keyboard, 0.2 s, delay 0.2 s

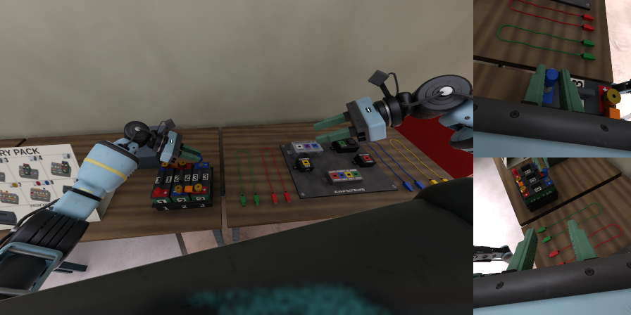R 227 279 334, -80 57 19, 22 -1 98, 44. L -151 453 404, 82 57 7, 9 1 -100, 20. Base. Camera 614, 0 75 66, 100 0 0

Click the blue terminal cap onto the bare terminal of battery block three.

L> d1 f11 w1 x20
